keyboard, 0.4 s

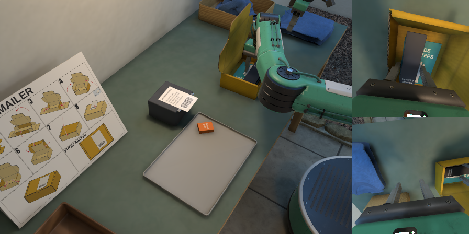R 477 697 1145, -12 99 6, -50 -1 -87, 50. L 318 797 971, -1 100 0, -86 -1 51, 55. Base. Camera 838, 1 74 67, 100 -1 0

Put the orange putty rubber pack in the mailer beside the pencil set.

R> w1 L> a8 r50 s24
